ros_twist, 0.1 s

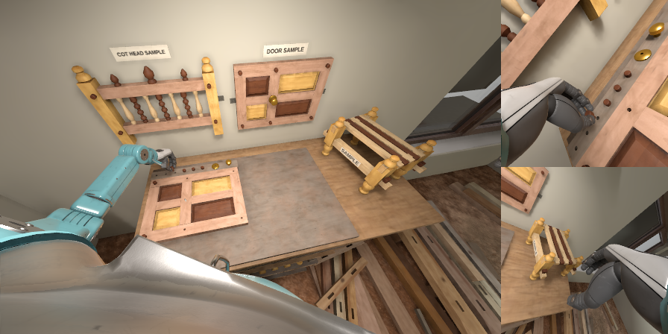R 470 -426 417, 21 -2 -98, 97 -10 21, 58, tips 15 11 125, 21 84 126, 5 84 126. L 447 542 100, 0 1 -100, -97 -25 -1, 7, tips 16 -36 124, 24 -57 125, 6 -58 125. Base. Head 19 50. Camera 93 25 703, 61 21 -77, 33 -95 0

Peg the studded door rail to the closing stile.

right_twist: {linear: {x: 0.000, y: 0.000, z: 0.000}, angular: {x: 0.00, y: 0.00, z: 0.00}}
right_gripper: {position: 0.058}
right_thumb: {thumb_x: 0.000, thumb_y: 0.000, thumb_z: 0.000}
right_index: {index_x: 0.000, index_y: 0.000, index_z: 0.000}
right_middle: {middle_x: 0.000, middle_y: 0.000, middle_z: 0.000}
left_twist: {linear: {x: -0.182, y: -0.165, z: 0.007}, angular: {x: 0.02, y: -0.01, z: -0.36}}
left_gripper: {position: 0.000}
left_thumb: {thumb_x: 0.001, thumb_y: 0.016, thumb_z: 0.006}
left_index: {index_x: 0.002, index_y: -0.017, index_z: 0.011}
left_middle: {middle_x: 0.001, middle_y: -0.010, middle_z: 0.002}
cmd_vel: {linear: {x: 0.000, y: 0.000}, angular: {z: 0.00}}
head: {pan: 0.00, tilt: 0.00}
